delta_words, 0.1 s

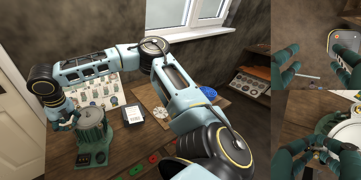R -267 386 289, -13 99 11, 67 0 74, 0, tips 18 -6 131, 19 7 130, -19 13 130, -19 -12 131. L -450 333 -226, 0 100 0, 65 0 76, 56, tips 19 36 131, 19 -36 131, -19 -37 131, -19 36 131. Base. Head -49 37. Camera 574, 0 61 79, 100 0 0

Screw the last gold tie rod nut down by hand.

R right 1 away 2 cw 7t500501500i500497499m500496499r500506498 L right 0 close 1t500500500i500500500m500500500r500500500 B500500500 E501500
